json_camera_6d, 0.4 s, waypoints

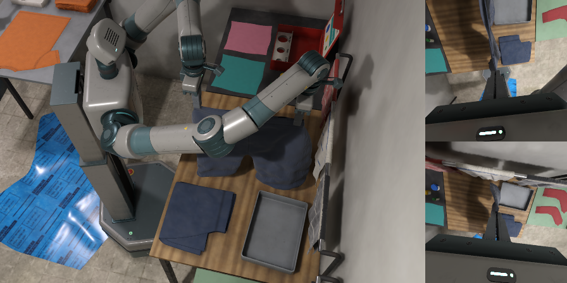R 284 -70 1310, 1 54 84, -23 82 -53, 3. L -52 -132 1357, 3 54 84, -23 82 -52, 2. Base. Camera 2436, -2 -54 -84
{"right": {"position": [0.284, -0.070, 1.310], "rotation": [0.973, 0.185, -0.134, -0.229, 0.818, -0.528], "gripper": 0.003}, "left": {"position": [-0.052, -0.132, 1.357], "rotation": [0.973, 0.178, -0.148, -0.230, 0.820, -0.524], "gripper": 0.002}, "base": [0.000, 0.000, 0.000]}

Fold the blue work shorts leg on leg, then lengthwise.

{"right": {"position": [0.282, -0.073, 1.310], "rotation": [0.973, 0.182, -0.140, -0.229, 0.818, -0.528], "gripper": 0.005}, "left": {"position": [-0.057, -0.134, 1.357], "rotation": [0.974, 0.176, -0.142, -0.225, 0.820, -0.527], "gripper": 0.000}, "base": [0.001, -0.001, 0.000]}
